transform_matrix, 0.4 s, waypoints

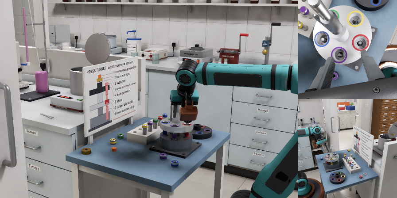R 378 20 981, 34 -29 -89, -66 -75 -1, 51. Camera -548 1196 1442, 67 -70 -26, -72 -69 1
matrix: 0.670 -0.658 0.343 0.378 -0.592 -0.753 -0.287 0.020 0.447 -0.011 -0.895 0.981; gripper: 0.051

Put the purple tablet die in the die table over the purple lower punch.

matrix: 0.265 -0.962 0.065 0.375 -0.941 -0.273 -0.203 0.098 0.213 -0.008 -0.977 0.905
